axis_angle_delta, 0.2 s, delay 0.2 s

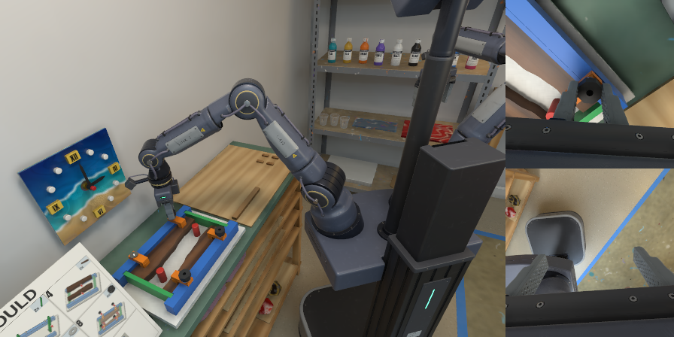R 312 -317 1136, 0 0 -100, 0 -100 0, 110. L 175 674 954, 0 0 -100, 100 6 0, 29. Base. Camera -591 507 1591, 82 -12 -56, -20 -98 -7

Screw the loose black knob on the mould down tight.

right position: 0.0 0.0 0.0; rotation: 0.46 -0.89 -0.03 0.1
left position: 0.1 0.0 -0.1; rotation: -0.01 0.01 -1.00 49.7; gripper: 0.0
base: 0.0 0.0 0.0
